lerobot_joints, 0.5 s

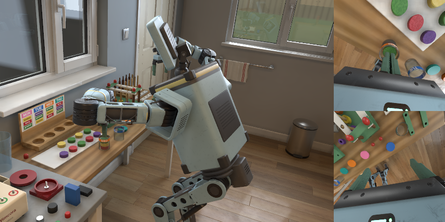R joints 156 62 -105 96 -73 103 -136, 493 -391 275, 0 0 -100, -18 -98 0, 110. L joints 133 57 -106 126 -89 81 -82, 419 245 85, 1 0 -100, 49 -87 0, 3. Torso joints 338. Base. Camera -514 1306 832, 44 -81 -39, -86 -51 9
{"right_j1.pos": 155.7, "right_j2.pos": 62.3, "right_j3.pos": -105.1, "right_j4.pos": 96.4, "right_j5.pos": -73.1, "right_j6.pos": 103.3, "right_j7.pos": -135.8, "right_grip.pos": 100, "left_j1.pos": 133.0, "left_j2.pos": 57.1, "left_j3.pos": -106.2, "left_j4.pos": 126.4, "left_j5.pos": -89.4, "left_j6.pos": 80.9, "left_j7.pos": -82.1, "left_grip.pos": 3, "t1.pos": 337.8, "forward.pos": 0.0, "left.pos": 0.0, "turn_left.pos": 0.0}

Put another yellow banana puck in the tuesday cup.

{"right_j1.pos": 155.7, "right_j2.pos": 62.3, "right_j3.pos": -105.1, "right_j4.pos": 96.3, "right_j5.pos": -73.1, "right_j6.pos": 103.3, "right_j7.pos": -135.8, "right_grip.pos": 100, "left_j1.pos": 133.1, "left_j2.pos": 57.3, "left_j3.pos": -104.7, "left_j4.pos": 110.7, "left_j5.pos": -86.5, "left_j6.pos": 83.3, "left_j7.pos": -94.5, "left_grip.pos": 38, "t1.pos": 337.7, "forward.pos": 0.0, "left.pos": 0.0, "turn_left.pos": 0.0}
